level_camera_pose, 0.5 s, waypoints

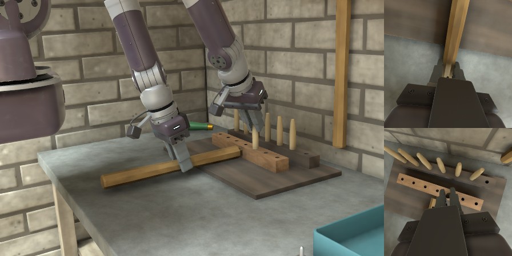R 142 244 1014, 33 83 44, 80 -1 -60, 13. L -39 319 967, 27 95 14, 48 0 -88, 27. Base. Camera 348, -1 23 97, 100 5 0
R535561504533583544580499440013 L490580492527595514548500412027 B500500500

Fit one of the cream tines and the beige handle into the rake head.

R535561503532583545582499443000 L492579493527595515548500412017
